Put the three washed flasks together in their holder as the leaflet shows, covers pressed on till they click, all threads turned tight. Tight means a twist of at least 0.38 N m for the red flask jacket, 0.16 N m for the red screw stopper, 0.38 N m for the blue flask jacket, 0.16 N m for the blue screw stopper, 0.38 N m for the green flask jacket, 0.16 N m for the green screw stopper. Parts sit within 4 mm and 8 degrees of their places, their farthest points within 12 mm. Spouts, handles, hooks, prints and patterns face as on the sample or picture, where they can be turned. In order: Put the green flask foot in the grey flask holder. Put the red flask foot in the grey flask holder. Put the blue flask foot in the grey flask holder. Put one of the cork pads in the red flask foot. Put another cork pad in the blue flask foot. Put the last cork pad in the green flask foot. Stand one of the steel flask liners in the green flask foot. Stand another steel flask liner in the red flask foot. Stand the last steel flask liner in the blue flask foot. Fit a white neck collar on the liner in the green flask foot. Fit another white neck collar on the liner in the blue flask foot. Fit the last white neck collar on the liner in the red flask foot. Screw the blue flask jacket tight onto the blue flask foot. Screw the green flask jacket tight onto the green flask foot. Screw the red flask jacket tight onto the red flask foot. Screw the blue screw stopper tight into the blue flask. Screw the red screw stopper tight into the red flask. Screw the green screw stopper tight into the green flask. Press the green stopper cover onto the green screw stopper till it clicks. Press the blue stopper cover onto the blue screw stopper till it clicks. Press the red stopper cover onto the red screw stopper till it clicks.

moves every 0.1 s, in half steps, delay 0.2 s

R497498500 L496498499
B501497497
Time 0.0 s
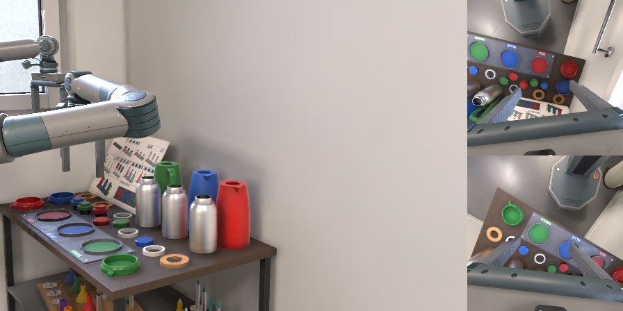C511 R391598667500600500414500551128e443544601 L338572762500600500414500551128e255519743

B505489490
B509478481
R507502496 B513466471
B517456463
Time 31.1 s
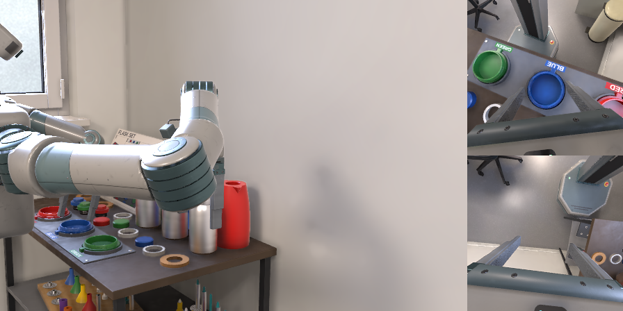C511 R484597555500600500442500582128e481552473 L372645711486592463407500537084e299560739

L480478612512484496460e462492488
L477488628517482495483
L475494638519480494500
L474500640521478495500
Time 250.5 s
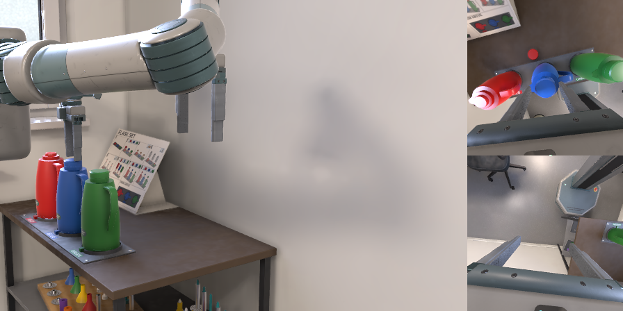C511 R484550555500600500442500582128e481506474 L373593713500600500555500417073e293510737

L554554590500490500500e558498515
L550580580500490500500
L539600563503488499500
L528612546503488499500
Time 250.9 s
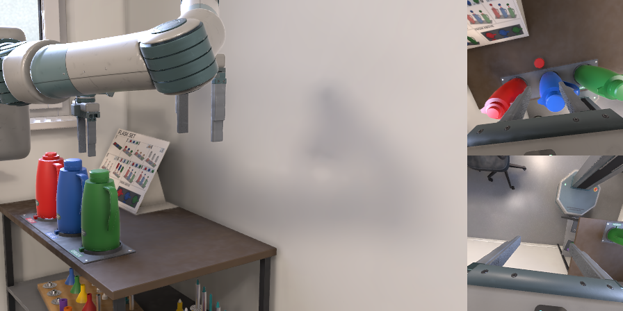C511 R484551555500600500442500582128e481506474 L382597727500600499560499420073e302509740

L515622529503488499500
L506628517501488498500
L502632507501490498500
L499630502501490498500
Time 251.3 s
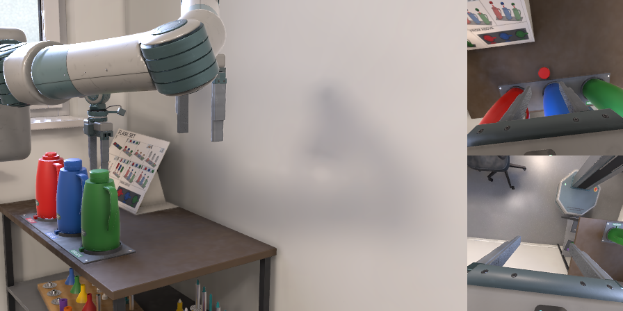C511 R484550555500600500442500582128e481506474 L387617736500600499565500424073e311515742

L498618499503492499500
L499604497503492499500
L499582497
L499560497501496498500
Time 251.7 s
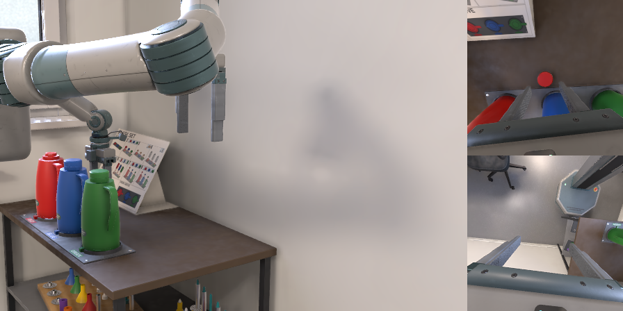C511 R484550555500600500442500582128e481507474 L388639736500600500569500428073e318525743

L498532499
hold
hold
hold
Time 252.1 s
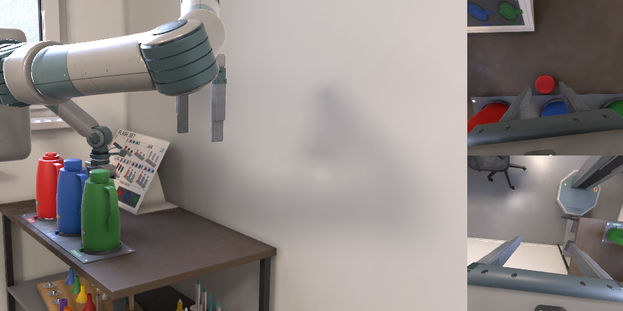C511 R484550555500600500442500582128e481507474 L388649736500600500571500430073e321529742

hold
hold
L499498497
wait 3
L499510497
L497522497
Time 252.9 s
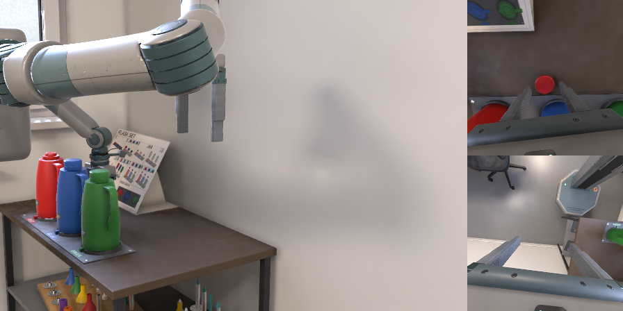C511 R484550555500600500442500582128e481507474 L388649736500600500571500430073e321529742

L497534497
L498536499
L497530501
L498522499
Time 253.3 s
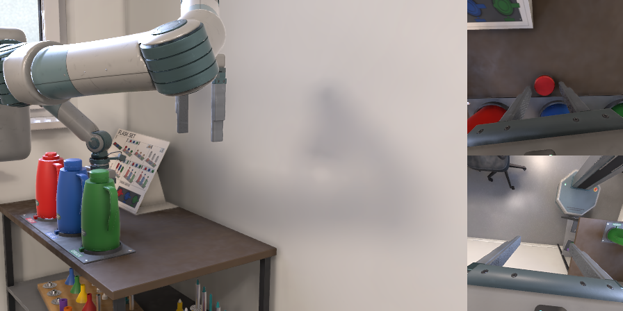C511 R484550555500600500442500582128e481507474 L388654736500600500571500430073e323532742

hold
hold
L498500499
hold
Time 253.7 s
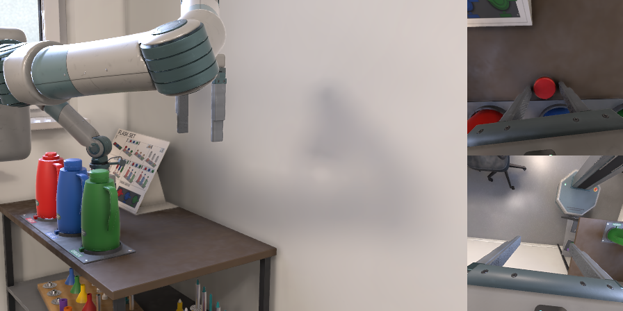C511 R484550555500600500442500582128e481507474 L388657736500600500571500430073e324533742

hold
L498498499500500500460
L498498499500500500460
L498498499500500500460
L498498499500500500490
L498488499500500500490
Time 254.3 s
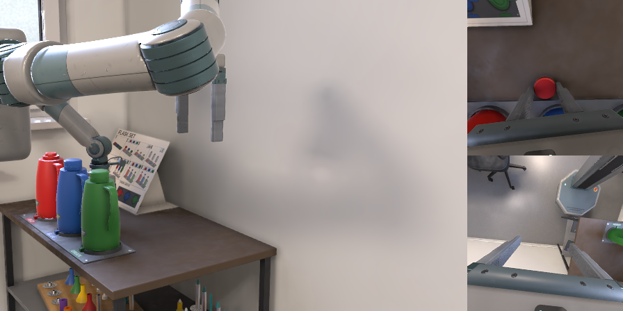C511 R484550555500600500442500582128e481507474 L388657736500600500571500430056e324533742

L498472499500500500490
L500444500500498500500
L501418498500494500500
L499394497500490500500
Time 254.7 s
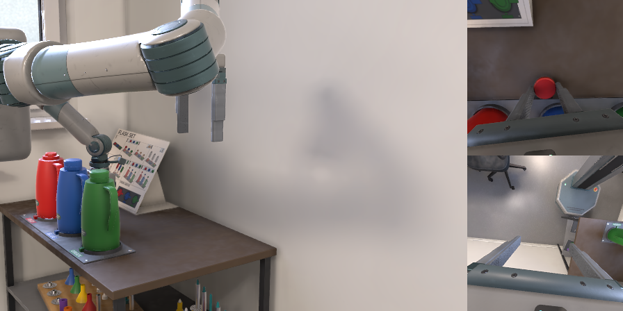C511 R484550555500600500442500582128e481507474 L388653736500600500571500430056e322531742

L499378497500486500500
L496368501499484502500e458442499
L491364501499482502500e458444498
L480366503499482502500e448448492
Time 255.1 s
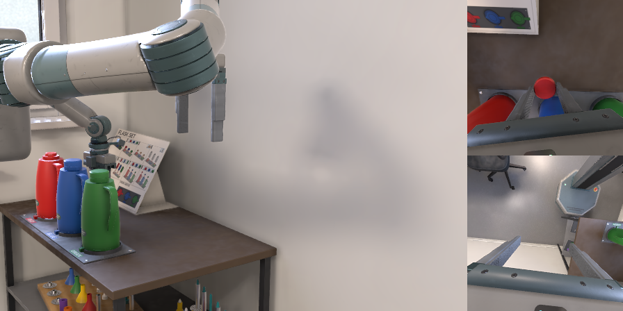C511 R484550555500600500442500582128e481506474 L388633736501600500576500435056e314523742

L465370508499482502500e432458488
L446378514500482500500e420470481
L425390519499480502500e403480475
L406406525499480502500
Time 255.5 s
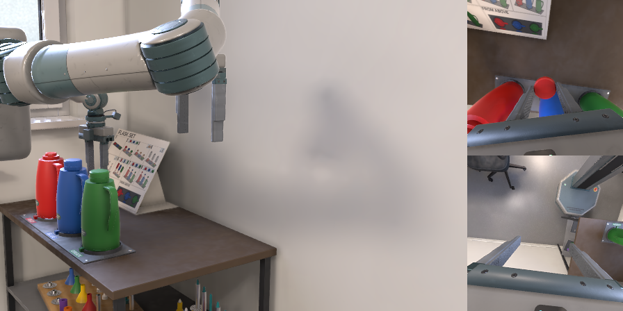C511 R484551555500600500442500582128e481506473 L383610737500600500583500444056e302515740

L392422528499480502500
L384438532499480502500
L379448534500482500500
L381460535500484500500
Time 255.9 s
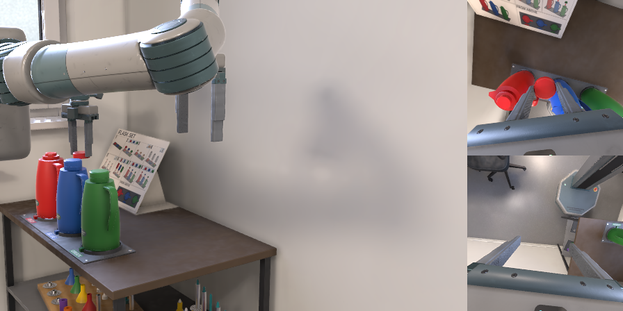C511 R484550555500600500442500582128e481506473 L365596742500600500589500455056e281515733

L386474531499486502500
L408492526499490502500
L434510516501492503500
L462516510
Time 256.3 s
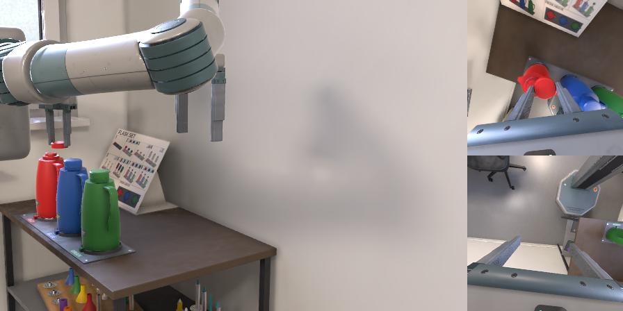C511 R484550555500600500442500582128e481506474 L346590748501600500593499463056e264520723

L482512504
hold
hold
hold
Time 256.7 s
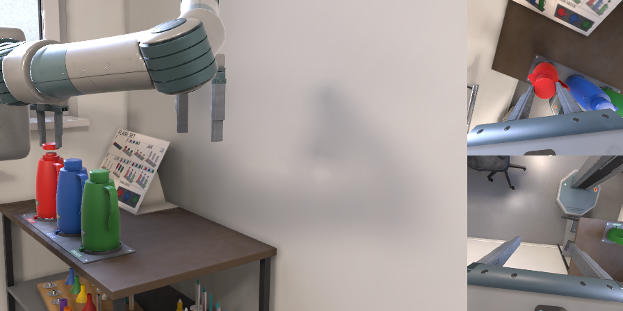C511 R484550555500600500442500582128e481506474 L341593750500600500594500465056e261522721

L499508497
L499518497
L499524497
L499524497
L501522498
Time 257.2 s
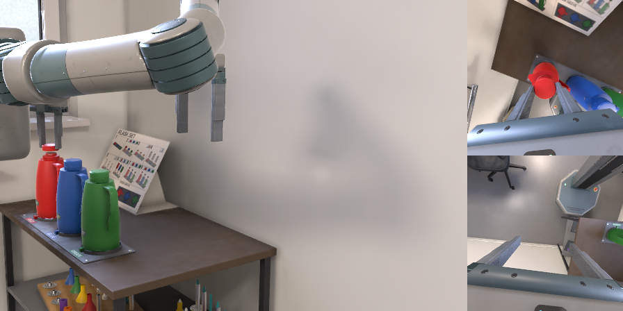C511 R484550555500600500442500582128e481506474 L341595750500600500593500465056e261522721

L499522497
L499522497
L499522497
hold
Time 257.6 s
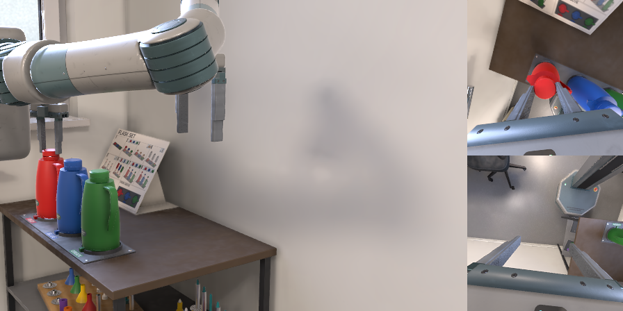C511 R484550555500600500442500582128e481506474 L341599750500600500593500464056e261521721

L498522499498500499500
hold
hold
hold
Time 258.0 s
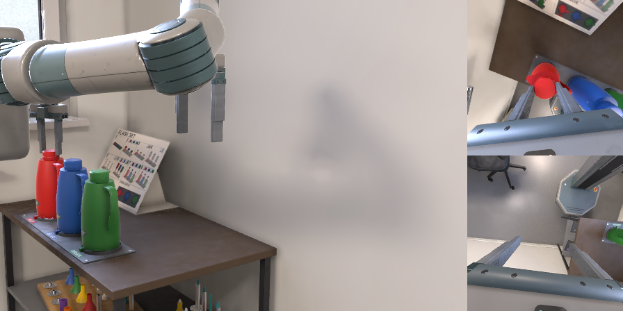C511 R484551554500600500442500582128e481506474 L341599749500600501594500465056e262521721

L498508499
L498496499498498499500e499506497
L498494499498494499500e497508497
L497494501498490499500
L498494499
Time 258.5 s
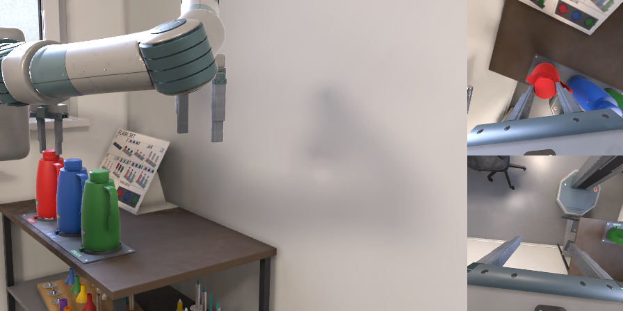C511 R484551555500600500442500582128e481506474 L341599750500600500594500465056e262522721

L499494497500494500500
hold
hold
hold
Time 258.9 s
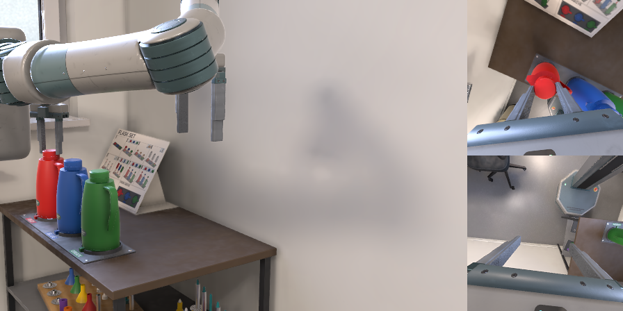C511 R484550555500600500442500582128e481506474 L341599750500600500595500470056e261523721

L499494497500500500540
L499494497500500500540
L499496497500500500526
hold
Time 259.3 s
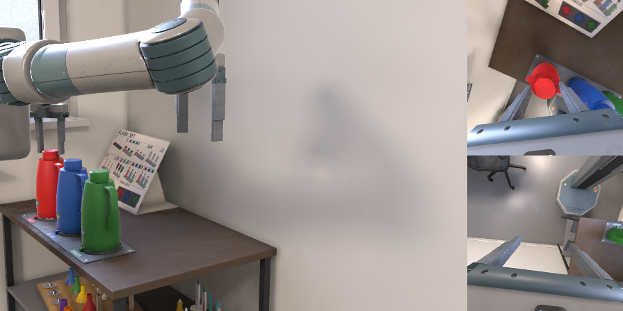C511 R484550555500600500442500582128e481506474 L341598750500600500595500470096e261522721

L498496499
L498484499
L498466499
L499442497
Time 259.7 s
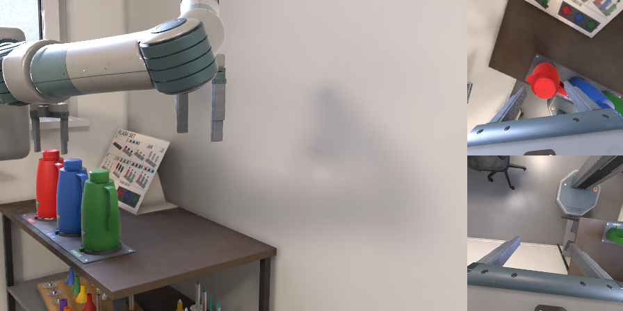C511 R484550555500600500442500582128e481506474 L341598750500600500595500470100e261522721

L499424497
L499416497
L499416497
L499430497
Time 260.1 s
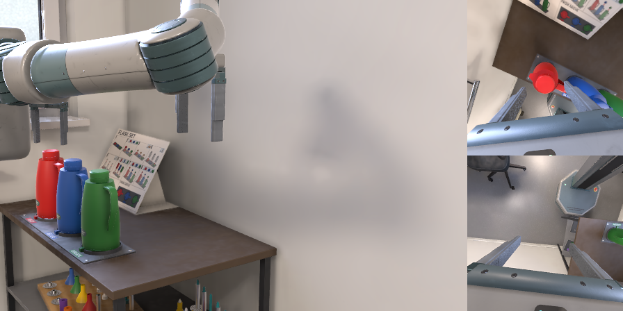C511 R484550555500600500442500582128e481506474 L341586750500600500595500470100e261522721

L501446498
L499468497
hold
hold
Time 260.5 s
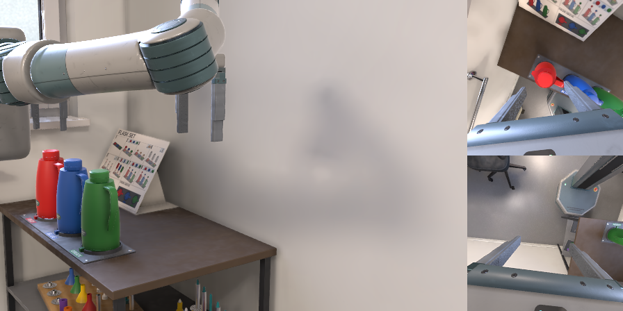C511 R484550555500600500442500582128e481506474 L341576750500600500595500470100e262521721

hold
hold
hold
hold
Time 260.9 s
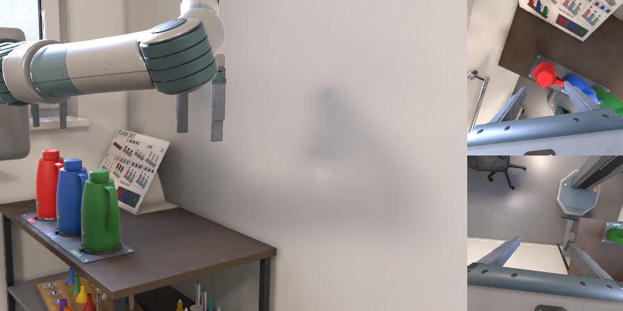C511 R484550555500600500442500582128e481506474 L341576750500600500595500470100e262521721

hold
hold
hold
hold
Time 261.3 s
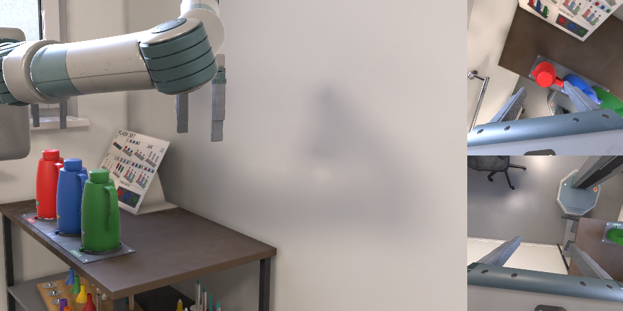C511 R484550555500600500442500582128e481506474 L341576750500600500595500470100e262521721

done
